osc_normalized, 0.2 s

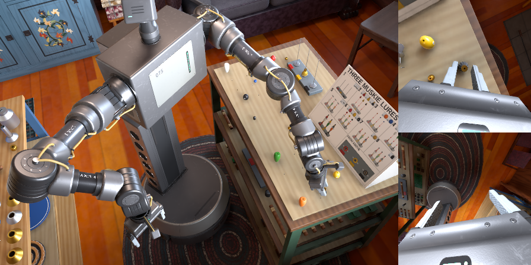R 366 -430 241, 0 0 -100, 0 -100 0, 110. L 720 153 47, 36 13 -92, 34 -94 0, 32. Base. Camera 857 -604 1355, -44 41 -80, 76 64 -9

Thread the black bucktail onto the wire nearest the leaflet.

[0.000, 0.000, 0.000, 0.000, 0.000, 0.000, -1.00, 0.000, 0.000, 0.000, 0.000, 0.000, 0.000, 1.00, 0.000, 0.000, 0.000]
